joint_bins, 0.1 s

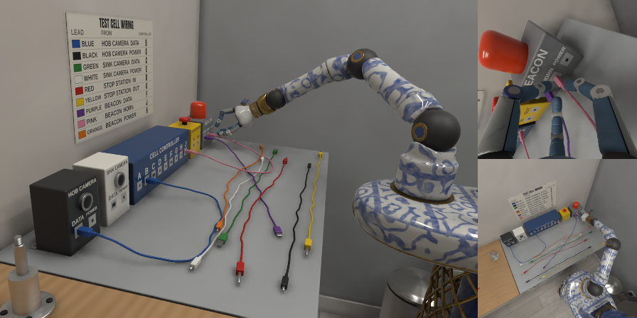R joints 55 61 37 74 43 12 91, 737 -319 73, 83 2 -56, -56 -2 -83, 24, tips 0 -18 145, 18 10 145, -19 10 145. Torso joints 525. Base. Camera 313 1050 433, 23 -92 -32, -96 -26 7

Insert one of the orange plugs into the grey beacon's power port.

128 128 128 128 128 128 128 49 128 128 128 128 128 128 128 128 128 128 128 128 128
